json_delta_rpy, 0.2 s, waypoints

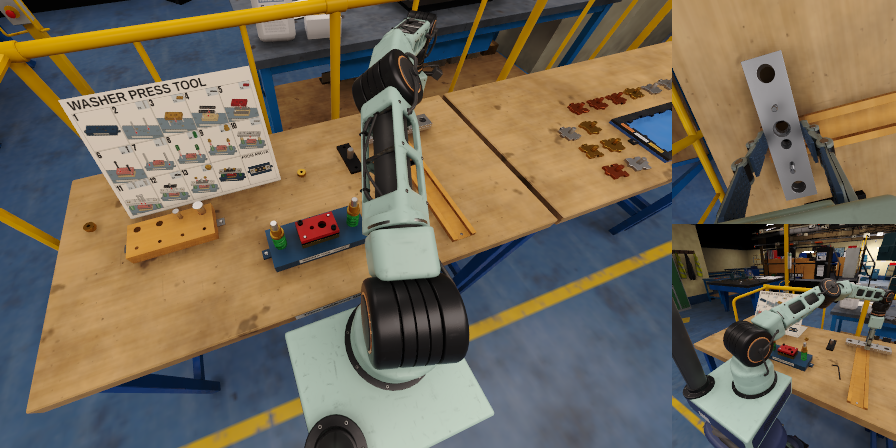R 630 -341 37, 0 0 -100, -100 0 0, 55. Base. Camera -15 111 625, 50 -18 -85, -34 -94 0

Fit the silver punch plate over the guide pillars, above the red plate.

{"arm": {"position": {"x": -0.3, "y": 0.0, "z": 0.0}, "grip": 0.33}}
